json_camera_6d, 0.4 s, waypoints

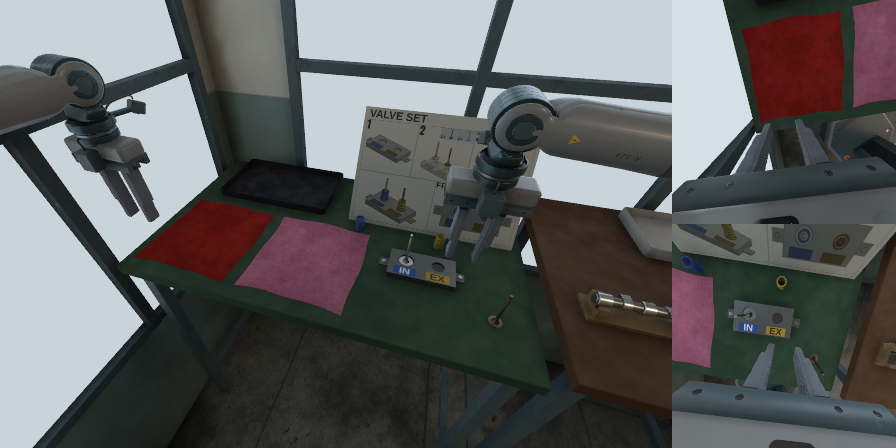R 243 54 563, 0 75 66, 95 20 -22, 36. L -414 -26 626, 0 76 66, 95 21 -24, 44. Base. Head -13 41. Camera 533, 0 -76 -65
{"right": {"position": [0.243, 0.054, 0.563], "rotation": [0.297, -0.630, 0.718, 0.955, 0.199, -0.220], "gripper": 0.036}, "left": {"position": [-0.414, -0.026, 0.626], "rotation": [0.321, -0.621, 0.715, 0.947, 0.210, -0.244], "gripper": 0.044}, "base": [0.000, 0.000, 0.000], "head": [-0.228, 0.708]}

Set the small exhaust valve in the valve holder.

{"right": {"position": [0.319, 0.108, 0.512], "rotation": [0.297, -0.625, 0.722, 0.955, 0.194, -0.224], "gripper": 0.036}, "left": {"position": [-0.414, -0.026, 0.626], "rotation": [0.321, -0.621, 0.715, 0.947, 0.210, -0.243], "gripper": 0.044}, "base": [0.000, 0.000, 0.000], "head": [-0.228, 0.708]}
